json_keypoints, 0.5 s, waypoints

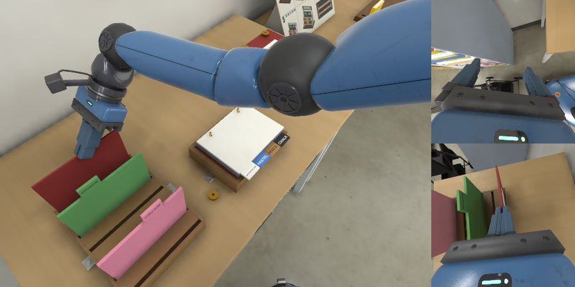R 713 -130 152, 17 63 -76, 96 -27 0, 3. L 405 316 241, 62 19 -76, -40 -76 -51, 94. Base. Camera 342 40 611, 25 -54 -81, -90 -44 2
{"right": {"points": [692.0, -205.7, 243.0, 701.7, -127.1, 152.1, 723.9, -133.3, 152.1]}, "left": {"points": [331.4, 292.8, 332.3, 382.4, 272.6, 211.3, 427.9, 359.2, 269.8]}, "base": [0.0, 0.0, 0.000]}

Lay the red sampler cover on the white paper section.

{"right": {"points": [682.4, -222.4, 303.8, 693.6, -144.2, 212.9, 713.1, -149.5, 212.9]}, "left": {"points": [331.6, 293.3, 332.2, 382.0, 272.8, 211.1, 427.9, 359.6, 269.1]}, "base": [0.0, 0.1, 0.000]}
